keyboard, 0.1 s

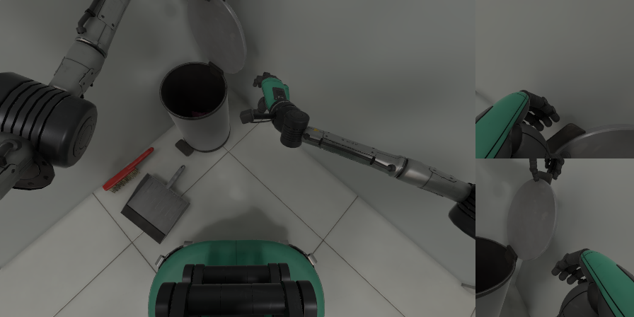R 60 516 360, -29 88 37, 7 -37 93, 66, tips 15 6 125, 21 87 125, 4 87 125, -12 88 122, -27 89 109. L -56 347 579, 20 89 41, -60 44 -67, 45, tips 15 -17 124, 21 -77 125, 4 -77 125, -12 -77 122, -27 -80 109. Camera 960, 1 95 31, 100 -1 0

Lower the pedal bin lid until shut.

R> s1
